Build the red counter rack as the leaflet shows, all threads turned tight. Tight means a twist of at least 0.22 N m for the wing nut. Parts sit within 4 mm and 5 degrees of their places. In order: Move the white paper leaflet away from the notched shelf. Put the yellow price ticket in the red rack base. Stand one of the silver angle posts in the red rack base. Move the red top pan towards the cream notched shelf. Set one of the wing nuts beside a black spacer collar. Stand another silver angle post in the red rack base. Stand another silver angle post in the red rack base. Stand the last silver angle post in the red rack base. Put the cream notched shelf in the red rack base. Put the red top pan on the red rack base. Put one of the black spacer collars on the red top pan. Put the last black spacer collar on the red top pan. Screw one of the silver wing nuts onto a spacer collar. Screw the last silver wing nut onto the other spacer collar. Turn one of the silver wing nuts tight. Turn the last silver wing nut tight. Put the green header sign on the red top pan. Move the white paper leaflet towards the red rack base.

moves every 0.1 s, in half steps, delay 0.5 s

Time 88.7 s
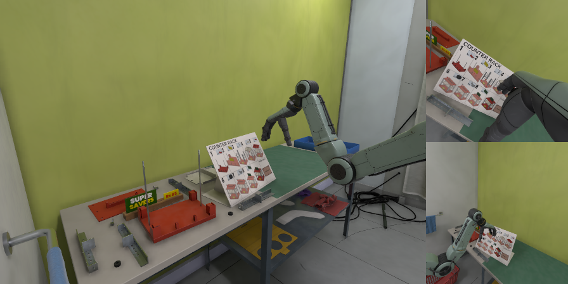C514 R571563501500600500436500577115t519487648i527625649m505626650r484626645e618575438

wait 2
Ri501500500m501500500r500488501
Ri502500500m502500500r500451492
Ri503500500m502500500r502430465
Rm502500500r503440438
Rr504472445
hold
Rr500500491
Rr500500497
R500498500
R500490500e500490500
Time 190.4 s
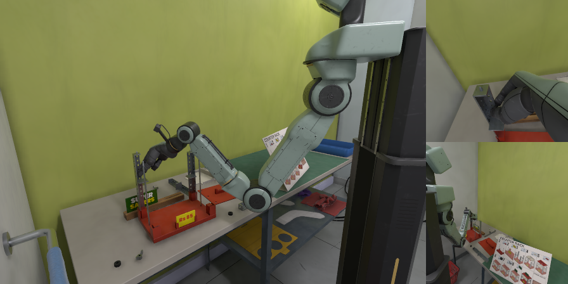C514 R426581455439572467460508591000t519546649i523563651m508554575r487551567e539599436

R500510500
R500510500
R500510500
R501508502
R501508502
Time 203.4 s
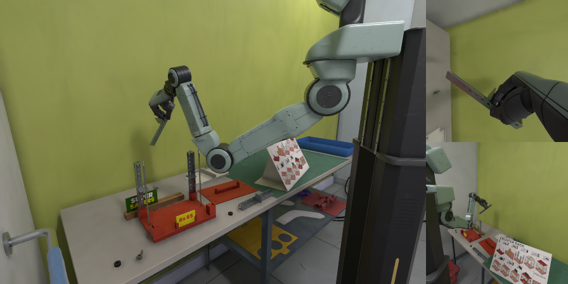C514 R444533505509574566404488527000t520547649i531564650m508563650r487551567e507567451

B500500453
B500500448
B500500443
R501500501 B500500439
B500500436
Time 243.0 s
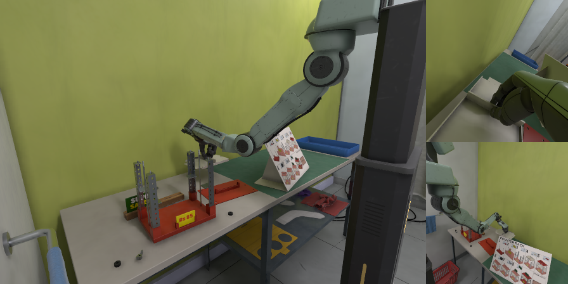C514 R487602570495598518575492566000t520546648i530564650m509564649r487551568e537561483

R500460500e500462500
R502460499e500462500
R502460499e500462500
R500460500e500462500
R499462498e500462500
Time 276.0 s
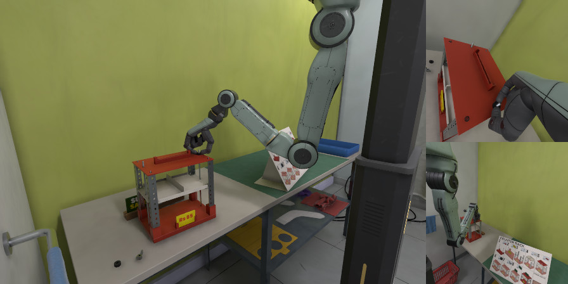C514 R483570472500600501403500525005t522539628i524571630m508554576r487552567e580561444

hold
Rt500499500i500501500
Rt500499500i500501500
Rt500495501i499505500
Rt501492501i499510500m500499506r500498505
Ri499510500m500499507r500498506
Rt500497500i499508500m500500507r500499506
R500492500m499500507r500499507
R500470500m499499507r500498507
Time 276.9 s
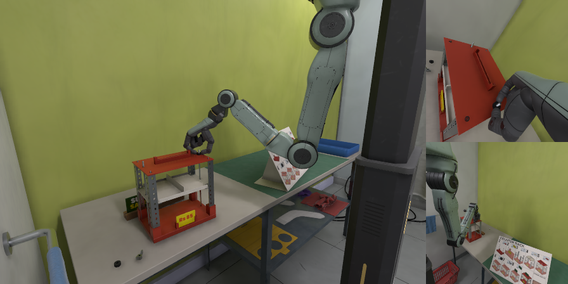C514 R483570472500600501403500525007t522537628i524573630m508554576r487552567e580561444

R491450491500500504500t500503499i500497500m500499504r500499505
R472438467499502513500t500501500i500500501m500499503
R451442439499502522500t500501500i500497501m500500501r500500501
R434460416498502529500i500499500
R426478404496502530500t500499500i500499500
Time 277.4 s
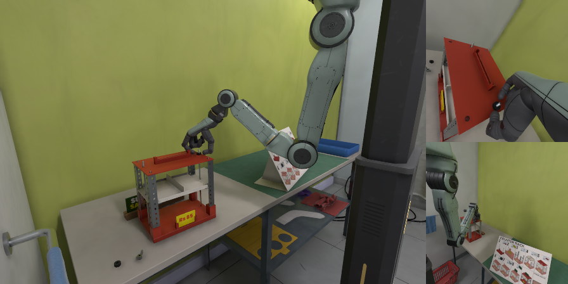C514 R483569472500600501403500525020t522530629i523585630m508554584r487550574e580561444

R425492400496500530500i500499500
R423500401495500528500t500502499i500497499m500500499r500500499
R423508401494500525500t500500499i500499500m500500501r499500500
R422516399494498520500t500501500m500500501r499500500
R422528399495498513500m500500501r500500501
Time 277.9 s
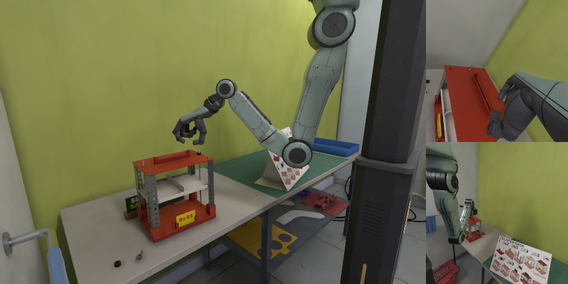C514 R473555460485599501405485526017t522532629i523582631m508552589r487549580e574560443

R424538403494500507500t500500501r501500500
R426552408496500500500
R430566417499500494500
R440582430501502487500
R450594441501504482500
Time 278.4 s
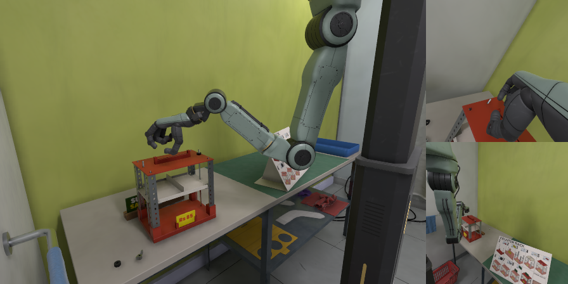C514 R450555432463593497410465527016t522532628i523581630m508552590r486548580e572560437

R462598454500504480500
R471600465502504479500
R478598470502504479500
R483592477502504479500
R489588481502504479500
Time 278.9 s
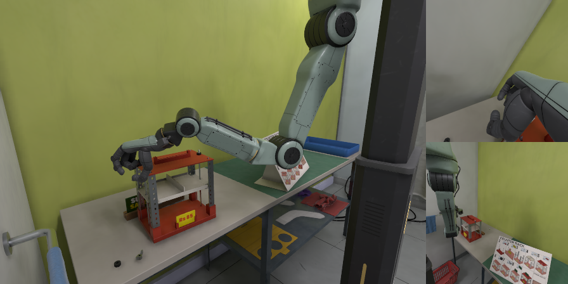C514 R431571408466594496410469529016t522532629i523581631m508552590r487548580e557555429

R493580484503504481500
R496570486502504484500
R499554492501502487500
R502536495500502491500
R502518499500500496500
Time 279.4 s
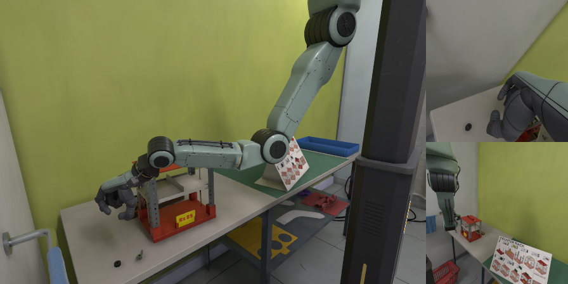C514 R424598398485599498406486532016t522532629i523581631m508552590r487548580e543547422

hold
R501500502
hold
hold
hold
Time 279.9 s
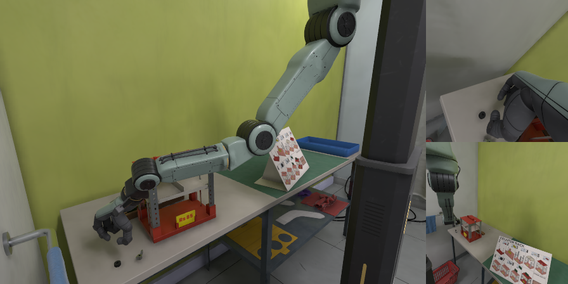C514 R423615394499600500406500535016t522532629i523581631m508552590r487548580e532539417

R500504500
R500518500e499516498
R500534500e500534500
R500544500e500542500
R500544500e499540498
R500538500e500540500
R500522500e503536501
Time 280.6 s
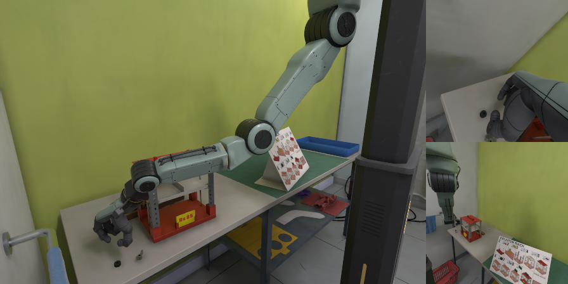C514 R423616394500600500406500534016t522532629i523581631m508552590r487548580e532539417

hold
hold
hold
hold
hold
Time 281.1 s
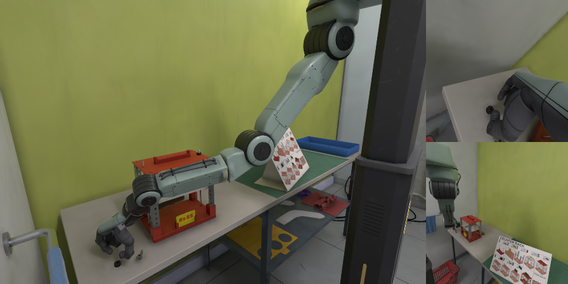C514 R423627394500600500406500534016t522532629i523581631m508552590r487548580e532549417

R501512502500502500500
R501524502
R500528500
R497526499
R497518499
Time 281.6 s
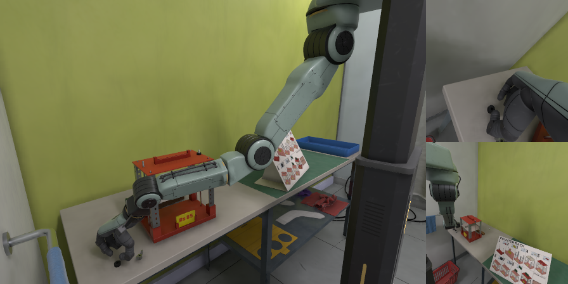C514 R423628394500600500406500534016t522532629i523581631m508552590r487548580e532551417

R500510500
hold
R503504501
hold
hold
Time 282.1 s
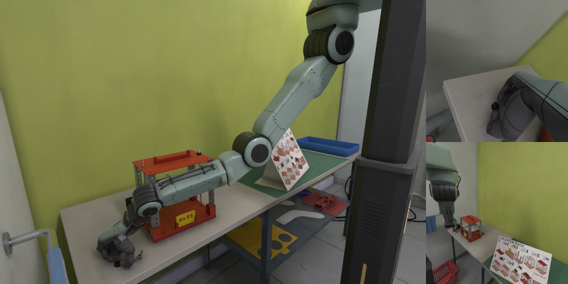C514 R423634394500600500406500535016t522532629i523581631m508552590r487548580e530549416

R503504501t500503500i500497501
R503506501t500505500i501496501
Ri501495501
Ri501495500
Ri500495500
Rt500501500i500495501
Rt500502500i500496501
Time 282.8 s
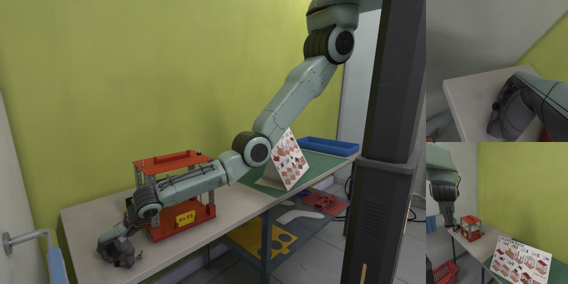C514 R423634394500600500406500535015t522532629i523581630m508552590r487548580e529548416

Rt500498500i500500501
R504506500t500500499i500499499m500500499r500500499
Rt500503498i500497498m500500496r500500497
R503502501t501506498i501494498r500500496
R501476502m500500496
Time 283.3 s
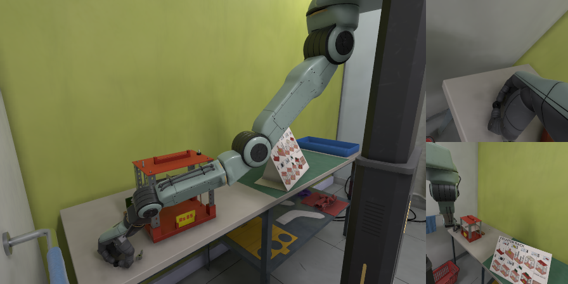C514 R423635394500600500406500535007t522537629i524574630m508552590r487548580e529548416

R499446503499500503500m500500496r500500497
R495428504500498509500t501505498m500500496r500500497
R494424507501496513500t501506498i501495499m500500496r500500497
R493418508500494515500m500500496r500500497
R494412511499490518500m500500496r500501497
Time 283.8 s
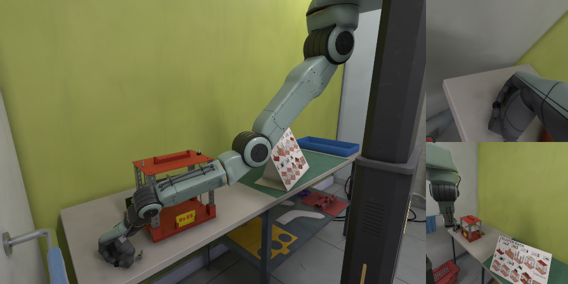C514 R423635394500600500406500535005t522538628i524572629m508552587r487549577e529549416

R496406515500488520500t500506498i500494498m500500496r500501497
R498396521500488520500
R502388530500488520500t501507497i501494497m500501498r499501498
R508384542499486518500
R512386556499484513500
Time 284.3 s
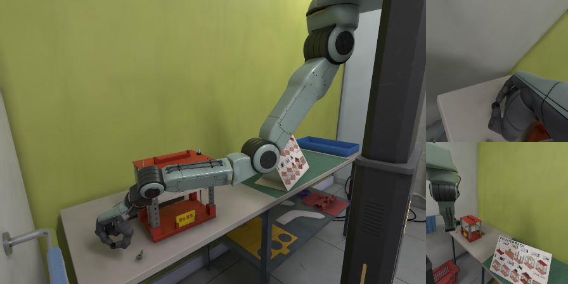C514 R422616395491600500406492533004t522539628i525571630m508553581r487549572e537556419

R518390569501484506500m500501499r500502499
R523396580504482494500
R528408586506480484500
R533424593508478474500
R537448593509476467500
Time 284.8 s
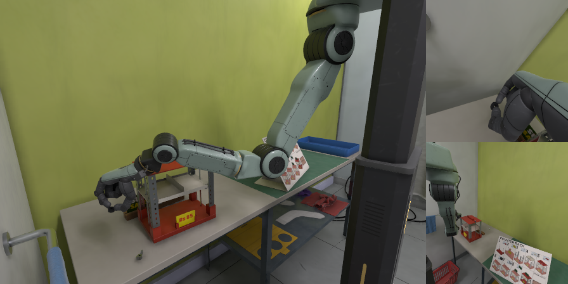C514 R421587403473596497406474521003t523539629i524570631m508553576r486550569e546562426

R535478583509478465500
R527504560506484473500
R513520529502492486500
R503524507t500505498
R500516500501500497500i501495497
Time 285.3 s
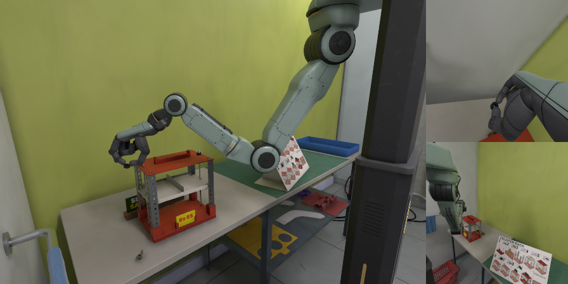C514 R429561424481598497402481503004t523539629i524570631m508554575r486552568e540560436

R500506500t500503499i501497498m500500501r500499500
Rm500499503r500499502
Rm500499504r500498503
hold
hold
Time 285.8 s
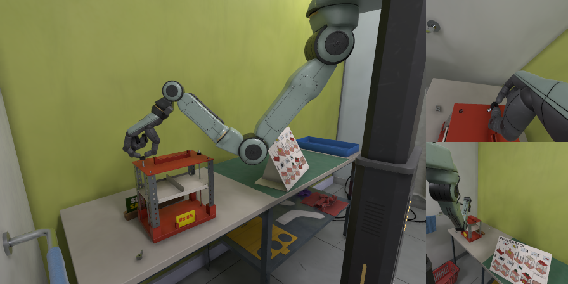C514 R435562438499600499400499490004t523539629i524570631m508554575r486552568e534556442

R499500503493500499500
R498502505486500498500
R497500508484500498500
R496500506484500498500
Rm500500501r500500501
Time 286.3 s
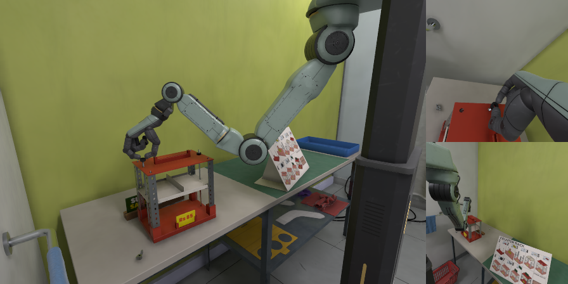C514 R435562438500600500400500490004t523539629i525570630m508553579r486550570e534556442

hold
R500500500498500501500
R500500500
hold
hold
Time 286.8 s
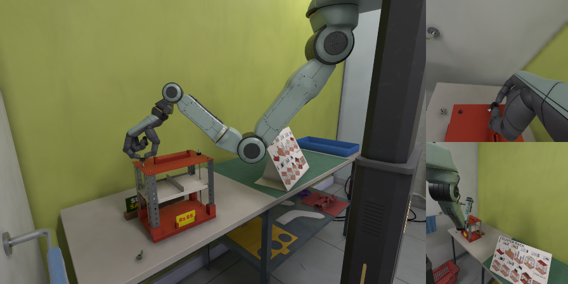C514 R435563438502599489400501490004t523539629i525570630m508553579r486550571e534555446

R500502500
R502506499499500498500
R502508499498500496500
R500510500
R500510500
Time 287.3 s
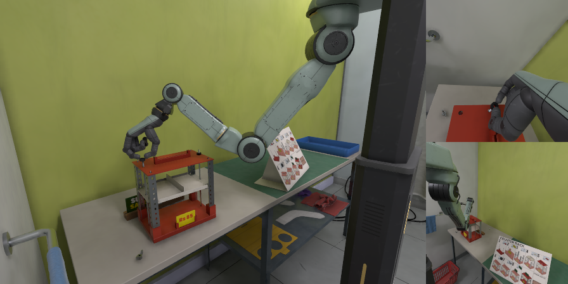C514 R435563438502599487400500490004t523539629i525570630m508553580r486550571e534555446

R500510500
R500510500
R500498500i500496498
Rm500500499r500500499
Rt500504498
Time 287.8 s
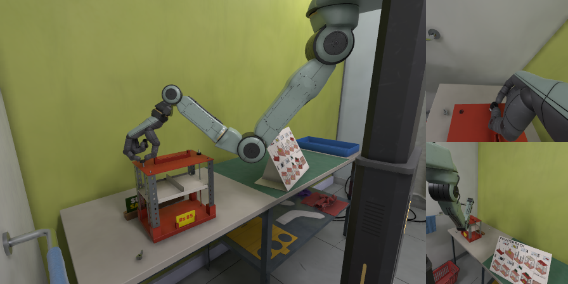C514 R435565438503599486400502490004t523539629i525570630m508553580r486550571e534555446

Rm500500498
hold
hold
R500502500t500503499i500498499
R500506500m500500501
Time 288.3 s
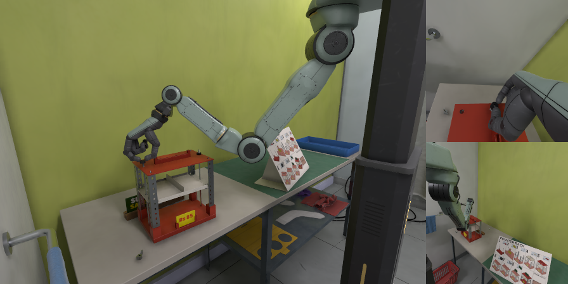C514 R435565438503599486400502490004t523539629i524570630m508553580r486550571e534555446

R500510500m500500502r500500501
R500514500t500504499i500497499
R500516500t500505498i501496498m501500500r500501500
R499516503501500502500m500500498r500501498
R499516503t500506498i501495498m500500497r500501497
R498514501t500507497i501495497m500501497
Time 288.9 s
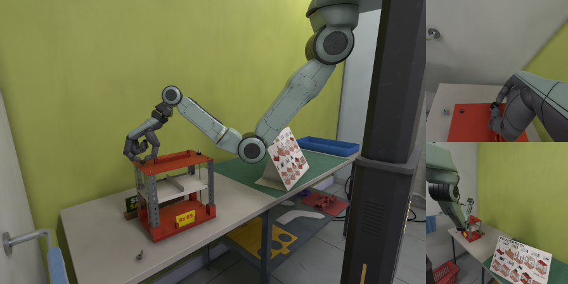C514 R435565438503599486400502490004t523539629i524570630m508553578r486550571e534556446

Rt499507497
Rr500501499
R499506503
hold
R498502501500500500500
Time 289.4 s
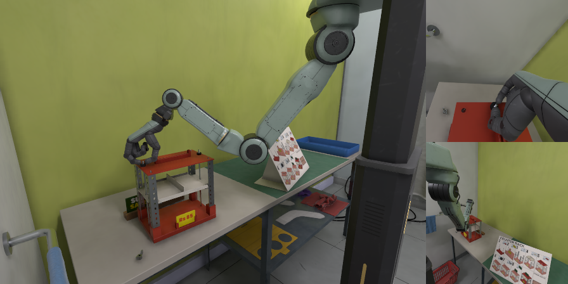C514 R435568438503599487400501491004t524538629i525570630m508553578r486551569e536557446

hold
hold
hold
Rt499505498i500496498
Rt500501500i500499500
Rt500499500i500501500
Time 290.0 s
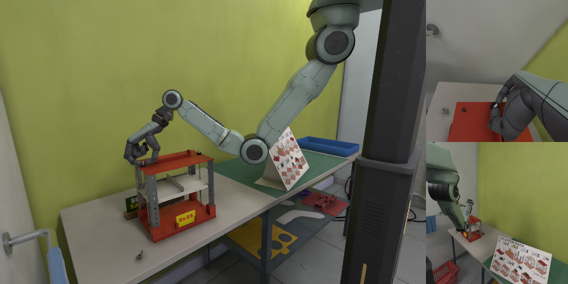C514 R435568438503599487400502491004t524538629i524570630m508554576r486552568e536557445

hold
Rt500499500i500502500
Rt499498500i500502500
Rt499495501i499504500
Rt498492500i499508500m500499505r500498504
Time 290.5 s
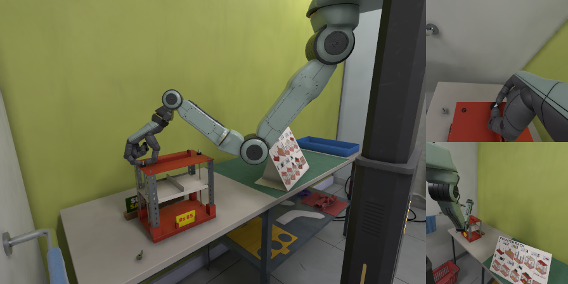C514 R435568438503599487400502492004t524538629i524570630m508554576r486552568e536557445

Rt498493500m500500507r500497508
Rt497495499m500500507r500497508
R501492502m499500507r500499506
R501474502t498500499m499499506r500499504
R499458492499500503500m500499505r500500503
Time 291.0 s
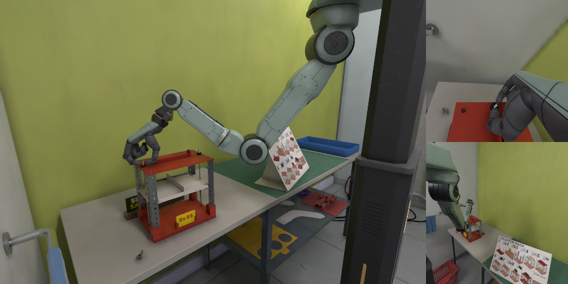C514 R435569438503599487400502491010t524534630i524573630m508554576r486552568e536557445

R491458456500506509500t499502498m500500502
R485474417503514516500t501503500m500500501
R482508392505520522500t501504500
R485542384505520522500t501503501
R494572393507518515500r500500501
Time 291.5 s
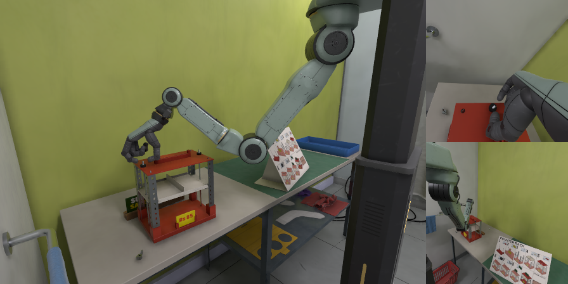C514 R435565438502599487400501491018t522529629i523579630m508553588r486548578e535556446

R500594412508516507500
R508610431507514501500
R515618445506514493500
R519622465505514487500
R521622484504512485500
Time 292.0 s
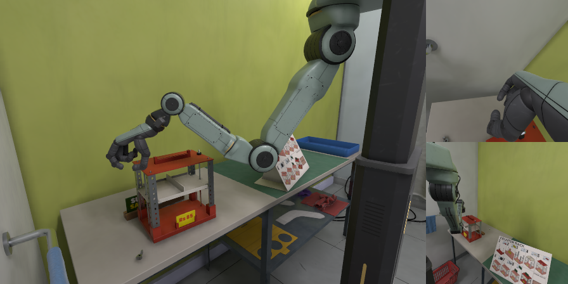C514 R430567413485599491401486506014t522533628i523579630m508553589r486549579e540559433

R522620501502512484500
R523612512498512486500
R517596514498508490500
R511578510499504494500
R504552505
